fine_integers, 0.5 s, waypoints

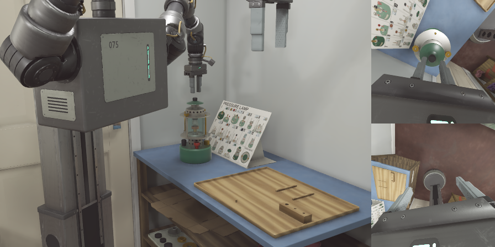R 555 -103 605, 0 0 -100, 0 -100 0, 110. L -137 800 343, -1 0 -100, -19 -98 0, 33. Base. Camera 832 -853 639, -51 83 -23, 85 52 -2
55491,-10276,60532,-31405,24,20,11000,-13713,80019,34314,31239,-3011,-87,3267,0,0,0

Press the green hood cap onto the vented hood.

55516,-10284,60514,-31399,23,27,11000,-5113,75284,35378,31252,-3093,-99,9161,0,0,2
